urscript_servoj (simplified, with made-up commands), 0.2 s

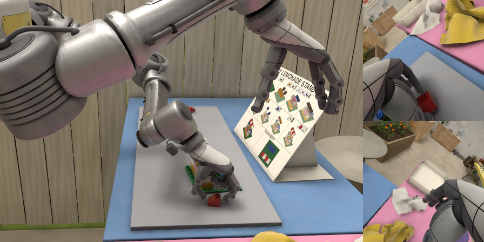R joints 61 72 -30 83 -108 82 -161, 689 -400 352, 0 0 -100, 100 0 0, 104, tips 9 -10 133, 25 112 135, 7 113 135, -11 113 131. L joints 70 11 -88 89 31 -75 93, 613 -167 27, 0 0 -100, -98 19 0, 25, tips 15 -22 123, 17 -80 124, 7 -47 80, -11 -43 71. Torso joints 701. Base. Camera 447 -998 538, 9 94 -34, 100 -8 2
right: servoj([1.0711, 1.2648, -0.5249, 1.4443, -1.8792, 1.4240, -2.8067])
right: rq_move(0)
right: set_thumb([0.009, -0.010, 0.133])
right: set_index([0.025, 0.112, 0.135])
right: set_middle([0.007, 0.113, 0.135])
right: set_ring([-0.011, 0.113, 0.131])
left: servoj([1.2286, 0.1961, -1.5341, 1.5511, 0.5333, -1.3086, 1.6212])
left: rq_move(193)
left: set_thumb([0.015, -0.022, 0.123])
left: set_index([0.017, -0.080, 0.124])
left: set_middle([0.007, -0.047, 0.080])
left: set_ring([-0.011, -0.043, 0.071])
set_torso([0.701])
set_base([0.000, 0.000, 0.0000])

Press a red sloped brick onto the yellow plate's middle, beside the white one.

left: servoj([1.2122, 0.1908, -1.5428, 1.5364, 0.5157, -1.2953, 1.6245])
left: rq_move(207)
left: set_thumb([0.016, -0.027, 0.123])
left: set_index([0.017, -0.075, 0.124])
set_base([0.000, 0.000, 0.0001])
